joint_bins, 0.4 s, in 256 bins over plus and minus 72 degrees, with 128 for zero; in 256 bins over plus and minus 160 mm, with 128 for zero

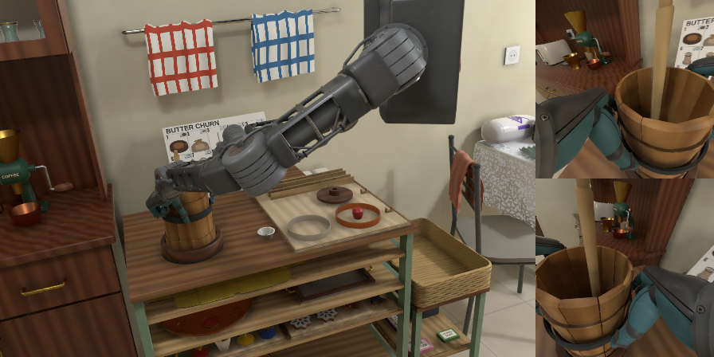R joints 36 11 -49 71 17 -49 62, 645 4 144, 5 42 -90, 99 -14 -1, 59, tips 10 -2 124, 12 98 124, 6 44 71, -10 41 63. L joints 54 32 -75 66 68 -31 32, 665 130 144, -6 -40 -92, -99 14 0, 59, tips 9 4 123, 12 -97 124, 6 -43 70, -10 -40 63. Torso joints 537. Base. Camera -45 1188 749, 33 -86 -38, -94 -32 -8

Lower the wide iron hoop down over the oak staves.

126 124 127 116 125 139 128 120 128 128 128 128 128 128 128 128 128 128 128 128 124 121 128 115 133 134 117 117 128 128 128 128 128 128 128 128 128 128 128 128 128 128 128 128
